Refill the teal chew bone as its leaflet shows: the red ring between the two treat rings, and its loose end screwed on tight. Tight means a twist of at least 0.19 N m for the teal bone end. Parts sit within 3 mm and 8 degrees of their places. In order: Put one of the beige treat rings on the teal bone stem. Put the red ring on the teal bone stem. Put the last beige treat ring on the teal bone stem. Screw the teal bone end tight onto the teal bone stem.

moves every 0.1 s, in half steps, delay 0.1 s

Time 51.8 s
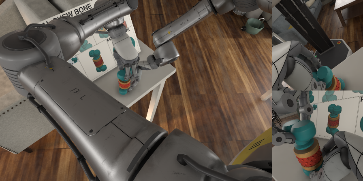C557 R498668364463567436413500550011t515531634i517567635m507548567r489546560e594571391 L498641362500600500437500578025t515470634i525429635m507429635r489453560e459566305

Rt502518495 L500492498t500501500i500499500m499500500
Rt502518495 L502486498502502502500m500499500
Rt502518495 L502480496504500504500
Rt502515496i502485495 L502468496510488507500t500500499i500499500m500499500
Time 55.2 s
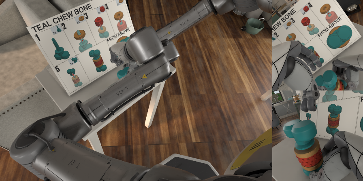C557 R498668363463567436413500550012t515530634i516568635m507548567r489546560e594571391 L498634363500600500562500422046t513480634i526418636m507418636r489457571e457605277

L502534500500498500500t501495500i500506500
L502526498500498500500t501495500i500506500m500506500
L500514496t501496500i500506500m500506500
L500504498t501496500i500506500m500506500
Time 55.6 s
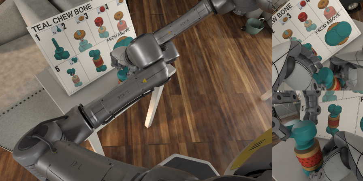C557 R498668363463567436413500550012t515530634i516568635m507548567r489546560e594571391 L498641363500600500564500423032t514474634i526426636m507425636r489457571e458607276

Lt501496500i500501500m500506500
Lt500495499i499504499m500503499
L502500498500502500500t501484496i499509497m500507497r500499498
L502500498500508500500t502475492i498514496m499512495r500500497
L502498498500528500500t503472490i498515495m499514494r500500497
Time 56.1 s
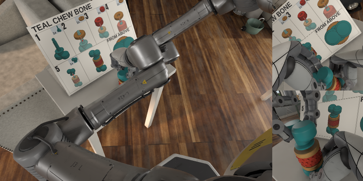C557 R498668363463567436413500550012t515530634i516568635m507548567r489546560e594571391 L498641363500600500563500422026t515472634i526429636m507429636r489456570e458607275

Rt500509498 L502498498500550500500t503472490i498516495m499515494r500500497
Rt500509498 L502498498500578500500t502473491r500500497e446446457
Rt500509498 L504498498500598498500t502473491r500500497
Rt500509498 L502498496500606498500t502473491r500499497
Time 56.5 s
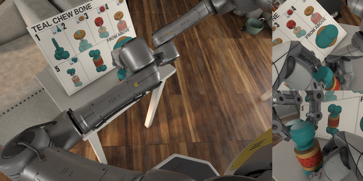C557 R498668363463567436413500550012t515530634i517568635m507548567r489546560e594571391 L498641363499600499525500403025t515471634i526430635m507429635r489456566e449597268

Rt500509498 L502498496500604498500t502472490m500514494r500499497
Rt500509498 L502498498500596496500t502472490r500499497
Rt500509498 L500498498500588496500t502472490
Rt500509498 L500498496500582498500t502472491r500499498
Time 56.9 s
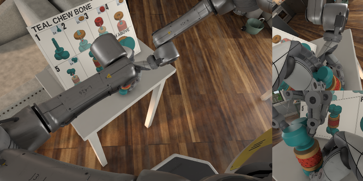C557 R498668363463567436413500550012t515530634i517567635m507548567r489546560e594571391 L499641363499600500455499411025t515471634i526430635m508429635r489455562e441579267

Rt500509498 L500498496500576498500t502472491
Rt500510497 L500498498498572498500t502472491r500498499
Rt500512497i501491497 L500498498498570498500t502472490
Rt501514497i502489497 L502498498498570500500t502472490
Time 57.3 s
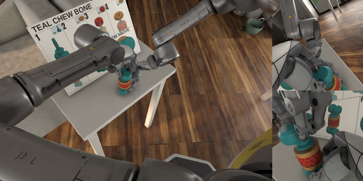C557 R498668363463567436413500550012t515530634i516568635m507548567r489546560e594571391 L499641363499600500415500447025t515471634i526430635m508429635r489454560e441568275

Rt500511497i501490497 L502498496498572500500t502472490
Rt500513497i502488497 L504498496498578500500t502472491
Rt500515496i502486496 L502498496498586500500t502472491
Rt501517495i503485495 L502498498498594500500t502472491e551508585
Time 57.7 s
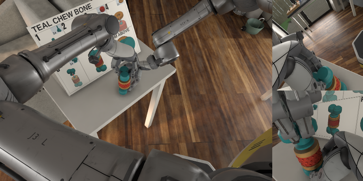C557 R498668363463567436413500550011t515531634i517568635m507548567r489546560e594571391 L499641362500600501400500498025t515471634i526430635m508429635r489453560e447570287

Rt501518494i503483494 L502498498498600500500t502472490
Rt501518494 L502498498498604502500t502472490e563496590
Rt501518495 L500498498498600502500t502472491
Rt501518495 L502496498498566502500t502472491
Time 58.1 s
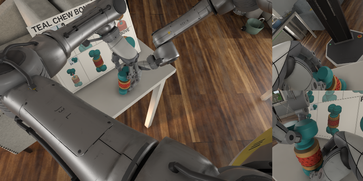C557 R498668363463567436413500550011t515531634i517568635m507548567r489546560e594571391 L498642362501600501423500563025t515471634i526430635m508429635r489453560e457570302

Rt501518495 L502496498498528502500t502472491
Rt501518495 Lt503472490
Rt501518495 Lt503472490
Rt501518495 Lt503472490
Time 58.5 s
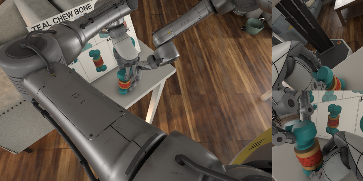C557 R498668364463567436413500550011t515531634i517568635m507548567r489546560e594571391 L498642362500600500437500578025t515471634i526430635m508429635r489453560e459570305

Rt501518495 Lt503472491
Rt501518495 Lt503472491
Rt501518495 L502494496t503472491
Rt501518495 Lt503472490
Rt501518495 Lt503472490
Rt501518495 L500496498t503472490
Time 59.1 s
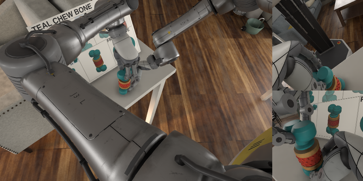C557 R498668363463567436413500550011t515531634i517568635m507548567r489546560e594571391 L498641362500600500437500578025t515471634i526430635m508429635r489453560e459570305

Rt501518495 Lt503472491
Rt501518495 Lt501485496i499508498m499507497
Rt501518495 L502494498t500501500i500501500m500501500
Rt501518495 L502490498i500499500m500499500
Rt501518495 L502482498502500502500
Rt501518495 L502472496508494504500t500499500i500499500m500499500
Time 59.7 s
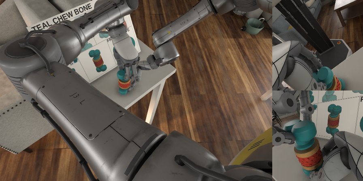C557 R498668364463567436413500550011t515531634i517568635m507548567r489546560e594571391 L498641362500600500437500578030t515474634i526428636m508428636r489453560e459569305

Rt500512497i501488497 L502460494514482509500t500500499
Rt500507498i500493498 L502464494516454507500t499504500i500495500m500496500r500501502e462478460
Rt500508498 L504480496512418499500t499507500i499492500m500492500r500503506e451490437
Rt500508498 L502494498509394490500t499507500i499491499m499491499r500503507e448504423
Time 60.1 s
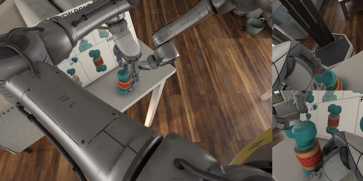C557 R498668363463567435413500550012t515531634i516568635m507548567r489546560e594571391 L499634362494599508421490561034t514475634i526425636m508425636r489454561e451564295

Rt500508498 L500500500507386488500m499494500r500502507
Rt500508498 L500500500507386488500t500502500i500497500r500501505
Rt500508498 L502500500509388490500r500500503
Rt500509498 L502500500509392490500
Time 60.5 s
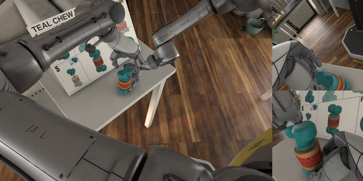C557 R498668363463567436413500550012t515530634i516568635m507548567r489546560e594571391 L498634362493600507401494485047t513481634i526418635m507418636r489457570e441565278

Rt500509498 L504500498509396488500r500500501e480544425
Rt500508498 L504500498509398488500
Rt500508498 L504502498509394490500
Rt500508498 L504500500510386493500
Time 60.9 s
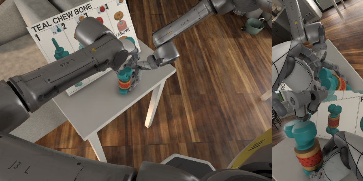C557 R498668363463567436413500550012t515530634i516568635m507548567r489546560e594571391 L498633362494600506438502421047t513481634i526418635m507417636r489457571e440577265

Rt500509498 L502500502510384493500
Rt500509498 L502500502510384493500
Rt500509498 L502502502508382492500
Rt500509498 L502500500504392494500
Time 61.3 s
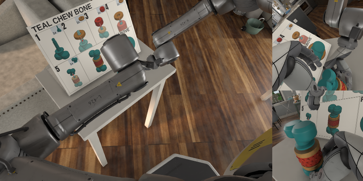C557 R498668363463567436413500550012t515530634i516568635m507548567r489546560e594571391 L498633363496600508516509402047t513481634i526418635m507417636r489457571e451602267

Rt500509498 L500502500492420494500
Rt500509498 L500504500484454493500
Rt500508498 L500502502486480495500
Rt499508498
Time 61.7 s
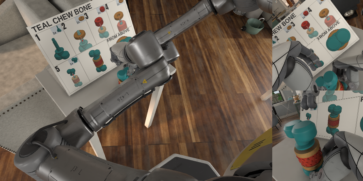C557 R498668363463567435413500550012t515530634i516568635m507548567r489546560e594571391 L498634363500600501561501421047t513481634i526418635m507417636r489457571e460609276

Rt499508498 L502500498
Rt499509498
Rt499509498
Rt499508498
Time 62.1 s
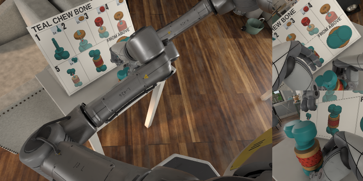C557 R498668363463567436413500550012t515530634i516568635m507548567r489546560e594571391 L498634363500600500562500422047t513481634i526418635m507417636r489457571e460609277

Rt499508498
Rt499509498 L500500500
Rt499509498
Rt499509498
Rt499508498
Rt499508498 Lm500501500
Rt499508498 L502510498t501496500i500504500m500504500
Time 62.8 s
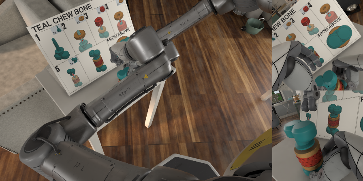C557 R498668363463567436413500550012t515530634i516568635m507548567r489546560e594571391 L498634363500600500562500422047t513481634i526418635m507418636r489457571e460609277

Rt499509498 L502526498t501495500i500505500m500505500
Rt499509498 L502532498500502500500i500505500m500506500
Rt499509498 L502528498t501496500i500505500m500506500
Rt499508498 L502518498i500505500m500506500
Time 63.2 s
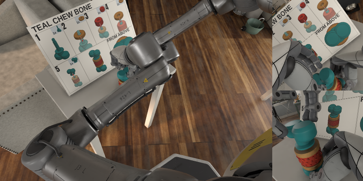C557 R498668363463567436413500550012t515530634i516568635m507548567r489546560e594571391 L498640363500600499562500421035t514476634i526424636m507425636r489457571e461611275

Rt499508498 L502508498t501497500i500505500m500506500
Rt499509498 Lt501497501i500505500m500501500
Rt499509498 Lt501496500i500505500
Rt499509498 L502500498500502500500t500499500i500501500m500502499
Rt499509498 L502500498500506500500t501489497i499506498m500509497r500500498
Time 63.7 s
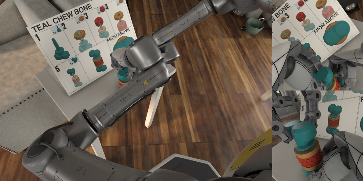C557 R498668363463567436413500550012t515530634i516568635m507548567r489546560e594571391 L498641363500600500561500421029t515473634i526429636m507427636r489457571e461612274

Rt499509498 L502500498500520500500t502479493i498511496m499513495r500500497
Rt499509498 L502498498500540500500t503472491i498514495m499515494r500500497e467472474
Rt499509498 L502498498500566500500t502473492r500500497
Rt499510497 L502498498500590498500t502473492i498514496r500500497
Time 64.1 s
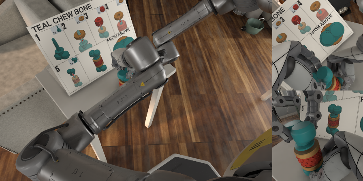C557 R498668363463567436413500550012t515530634i516568635m507548567r489546560e594571391 L498642363499600499544500410025t515471634i525430635m506430635r489457568e456607269

Rt499509498 L502498496500602498500t502473491r500500497e434420458
Rt499509498 L502498496500604498500t502473491r500499497
Rt499509498 L502498496500598496500t502474491r500499497
Rt499509498 L502498498500592496500t502474491r500499497
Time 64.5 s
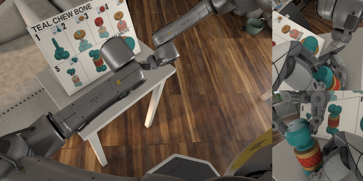C557 R498668363463567436413500550012t515530634i516568635m507548567r489546560e594571391 L499642363498600499475499403025t515471634i525429635m506430635r489456564e444590265

Rt499510497 L500498498500584496500t502474491m500514495r500499497
Rt499512497i502491498 L500498498500578498500t501474491
Rt499509498i501493499 L500498496500572498500t501474491r500499499
Rt499511497i501491498 L500498496498570498500t501474492r500498499
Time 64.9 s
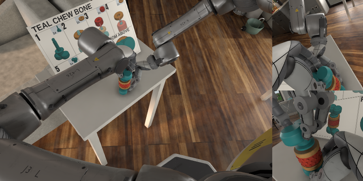C557 R498668363463567436413500550012t515530634i517568635m507548567r489546560e594571391 L499642363499600500425499434025t515471634i525429635m507430635r489455561e441575271

Rt499508498i501493498 L502498498498570498500t501474492
Rt499510497i501491497 L504498498498572500500t501474491
Rt499512497i502489497 L502498498498576500500t501474491
Rt499514496i502487496 L502498496498582500500t501474491
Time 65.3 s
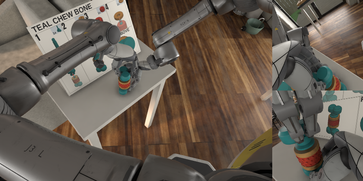C557 R498668363463567436413500550012t515530634i517568635m507548567r489546560e594571391 L499642362499600501402500478025t515471634i525429635m507430635r489453560e444573281

Rt499516496i502486496 L502498496498590500500t501474491
Rt500518495i502484495 L502498498498596502500t501474491
Rt500519494i503483494 L502498498498602502500t501474491
Rt500518494 L500498498498606502500t501474491e563490588
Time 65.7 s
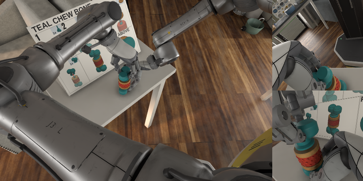C557 R498668363463567436413500550011t515531634i517568635m507548567r489546560e594571391 L498642362500600501409500542025t515471634i525430635m507430635r489453560e454574296

Rt499513497i501488497 L500496498498582502500t501474492i499514496
Rt499514496i501486496 L502496498498540502500t501474492
Rt499516495i501484495 L502496498498512502500t501474491
Rt499515496i502486496 Lt501473491
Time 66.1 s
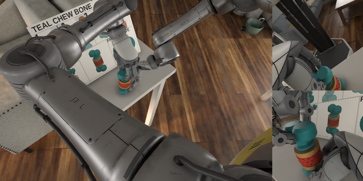C557 R498668364463567436413500550011t515531634i517568635m507548567r489546560e594571391 L498642362500600500437500578025t515471634i526430635m507430635r489453560e459572304

Rt499508498i501493498 Lt501474492i498513496m499513495
Rt498508498 Lt500487497i499506498m499506498
Rt499508498 L502494498t500501500i501500500m500501500
Rt499508498 L502490498502500500500i500499500m500499500
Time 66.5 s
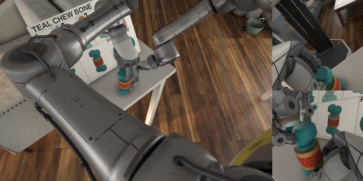C557 R498668364463567436413500550012t515531634i517568635m507548567r489546560e594571391 L498642362500600500438500578026t515472634i525430635m507430636r489453560e460572304

Rt499508498 L502484498504500502500
Rt499508498 L502472496508492504500t500499500i500499500m500499500
Rt499508498 L504458496514480509500t500500499i500499500m500499500
Rt498508498 L502464496516450505500t499504500i500495500m500495500r500501501
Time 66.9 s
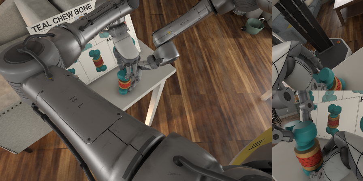C557 R498668364463567435413500550012t515530634i517568635m507548567r489546560e594571391 L499638362497600504434495575029t515473634i526428636m507428636r489453560e456569301

Rt498508498 L502482496510416499500t499507500i500492500m500491500r500502505e452496435
Rt498508498 L500496496506392492500t499507500i500492499m500491499r500503507
Rt498508498 L500498498507386488500t499504500i500495500r500503507
Rt498508498 L500500500509384488500r500501506
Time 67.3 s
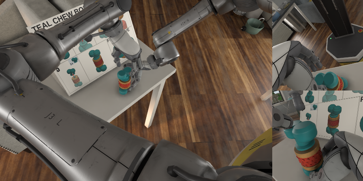C557 R498668364463567436413500550012t515530634i517568635m507548567r489546560e594571391 L499634362493599508403491523045t514480634i526420635m507419635r489456566e446569285

Rt498509498 L500500500509384488500
Rt498509498 L502502498509384488500e475538412
Rt498509498 L504500498511386489500r500500501e492576419
Rt498509498 L506500500511386491500
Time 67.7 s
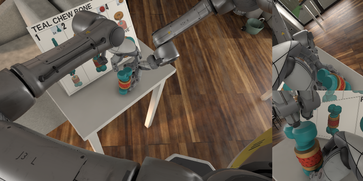C557 R498668363463567436413500550012t515530634i517568635m507548567r489546560e594571391 L498634362494600506417498444047t513481634i526418636m507417635r489456570e440577267

Rt498508498 L504500500511386491500e533624456
Rt498508498 L502500502511384491500
Rt498509498 L502502500510384493500
Rt498509498 L502500500508384492500
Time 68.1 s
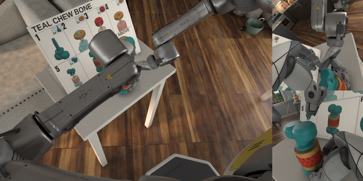C557 R498668363463567436413500550012t515530634i517568635m507548567r489546560e594571391 L498634363496600508485507401047t513481634i526418636m507417635r489457571e449601262

Rt498509498 L502502500506382492500e583586559
Rt498509498 L500502502498404494500
Rt498509498 L500502502486438493500
Rt498508498 L500504500484468493500e526506543
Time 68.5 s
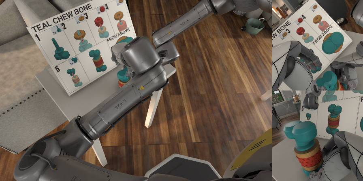C557 R498668363463567435413500550012t515530634i517568635m507548567r489546560e594571391 L498634363498600506555506417047t513481634i526418636m507417635r489457571e463614273

Rt498508498
Rt498508498 L500500498
Rt498510497i501491497
Rt498509498i501493498 Li500501500
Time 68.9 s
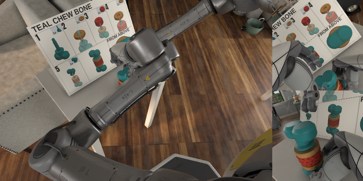C557 R498668363463567436413500550012t515530634i517568635m507548567r489546560e594571391 L498635363500600501563500422047t513481634i526418636m507417635r489457571e464614276

Rt498508498 L502510498498498500500t501496500i500504500m500503500
Rt498508498 L502526498500496500500t501495500i500506500m500504500
Rt498508498 L502532498500496500500i500506500m500504500
Rt498508498 L502530498t501496500i500506499m500504500
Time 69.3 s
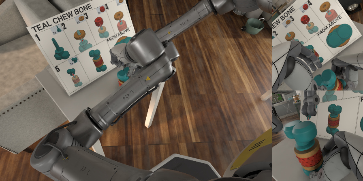C557 R498668363463567435413500550012t515530634i517568635m507548567r489546560e594571391 L498638363500600500564500423039t514477634i526423636m507421635r489457571e465616275

Rt498508498 L502520498t501497500i500506499m500504500
Rt498508498 Lt501497500i500505500m500504500
Rt498509498 Lt501497500i500499500m500504500
Rt498509498 Lt501496500m500504500
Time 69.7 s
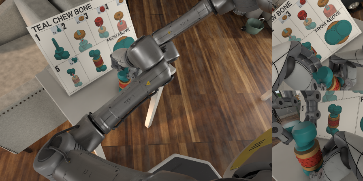C557 R498668363463567436413500550012t515530634i517568635m507548567r489546560e594571391 L498642363500600500564500423031t515474634i526428635m507425635r489457571e465617274

Rt498509498 Lm500504500
Rt498509498 L500498500500504500500t499500500m499500500
Rt498509498 L502498500500520500500t501490497i499506499m499505498r500500499
Rt498508498 L502498498500540500500t502479494i499511498m499510496r500500497
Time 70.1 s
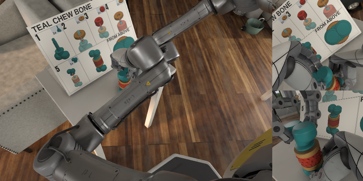C557 R498668363463567436413500550012t515530634i517568635m507548567r489546560e594571391 L498642363500600500562500422030t515472634i526426635m507427635r489457571e464616273

Rt498508498 L502500498500566500500t502473491i498514496m500513495e446456461
Rt498509498 L502498498500590500500t502475491r500500497
Rt498509498 L502498496500604498500t502474491i498514496m500513495r500500497
Rt498509498 L502498496500606496500t502474491r500500497
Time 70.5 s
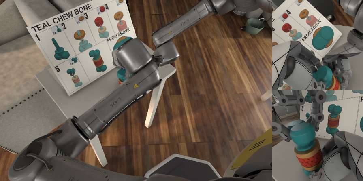C557 R498668364463567436413500550012t515530634i517568635m507548567r489546560e594571391 L499642363499600499515499401025t515470633i525428635m507428635r489456567e452604265

Rt498510497i501492498 L500498498500600496500t502475491r500500497
Rt498509498i501493499 L500498498500592496500t502474491r500499497
Rt498509498 L500498498500586496500t502474491r500499497
Rt498509498i501493498 L502498496500578498500t501475491
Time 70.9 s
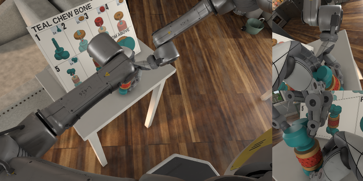C557 R498668363463567436413500550012t515530634i517568635m507548567r489546560e594571391 L499642363499600500447499415025t515470633i525428635m507429634r489456563e443586265

Rt498509498 L502498498500574498500t501475491r500499498
Rt498509498 L500498498498570498500t501475491
Rt498509497 L502498498498570498500t501475492r500499499
Rt498509497 L504496498498572500500t501475492r500499499
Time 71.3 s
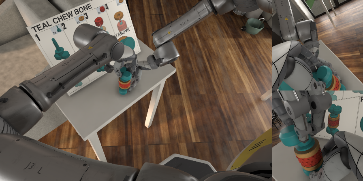C557 R498668363463567436413500550012t515530634i517568635m507548567r489546560e594571391 L498642362499600500412500453025t515470633i525428635m507429634r489455561e443578274

Rt498509497 L502498496498578500500t501475492
Rt498509498 L502498496498582500500t501474491
Rt498509498 L502498498498588500500t501474491
Rt498509498 L502498498498596500500t501474491
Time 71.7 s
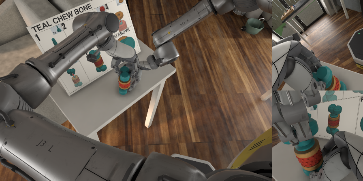C557 R498668363463567436413500550012t515530634i517568635m507548567r489546560e594571391 L498642362500600501400500507025t515470633i525428635m507429634r489454560e449577287

Rt498509498 L502498498498604500500t501475491
Rt498509498 L502496498498608502500t501475492e563486590
Rt498509498 L502496498498582502500t501475492
Rt498510497i501492498 L502496498498540502500t501475491
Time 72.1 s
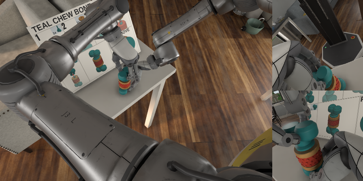C557 R498668363463567436413500550012t515530634i517568635m507548567r489546560e594571391 L498642362501600501430500572025t515470633i525428635m507429635r489454560e459575302

Rt498510497 L500496496498512502500t500475491
Rt498509498i501493499 L500496496t500474491
Rt498509498 Lt500476492i499513496m499512495
Rt498509498i501493498 Lt500488497i500506498m499506498
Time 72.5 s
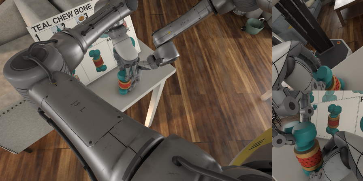C557 R498668363463567436413500550012t515530634i517568636m507548567r489546560e594571391 L498642362500600500437500578025t515470633i525428635m507429635r489454560e460575303

Rt498509498 L502494498t500501500i499500500m500501500
Rt498509498 L502490498i499499500m500499500
Rt498509498 L502484498502500502500
Rt498509498 L502472496508492504500t500499500i500499500m500499500
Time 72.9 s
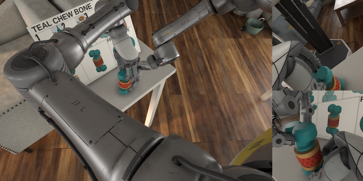C557 R498668364463567436413500550012t515530634i517568635m507548567r489546560e594571391 L499641362500600500437500578030t515473634i525427635m507427635r489454560e460575303

Rt498509498 L504460494516480509500t500500499i500499500m500499500
Rt498509498 L502464494516450505500t499505500i500495500m500495500r500501502
Rt498509498 L502480498512416499500t499508500i501492500m500492500r500501505e452498435
Rt498508498 L500494500508392492500m500493500r500501506e448510419
